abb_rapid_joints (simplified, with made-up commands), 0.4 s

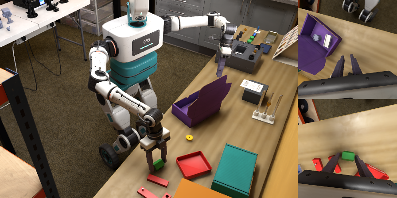R joints 99 40 -110 55 101 -73 17, 637 -380 26, 17 -1 -99, 6 100 0, 64. L joints 95 58 -78 100 -80 92 -95, 484 254 137, 12 -22 -97, -64 73 -24, 25. Torso joints 281. Base. Camera 1157 -957 1064, -54 53 -65, 68 73 2
T_ROB_R: MoveAbsJ [98.7,39.8,-109.9,54.8,101.1,-73.0,16.8], v10, fine, tool0;
T_ROB_R: g_MoveTo 64.1;
T_ROB_L: MoveAbsJ [94.7,57.8,-77.6,100.3,-80.1,92.1,-94.7], v10, fine, tool0;
T_ROB_L: g_MoveTo 24.5;
Set_torso [280.9];
Set_base [0.0,0.0,0.0];

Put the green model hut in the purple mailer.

T_ROB_R: MoveAbsJ [97.8,39.7,-109.9,55.0,100.3,-71.9,17.3], v30, fine, tool0;
T_ROB_R: g_MoveTo 54.1;
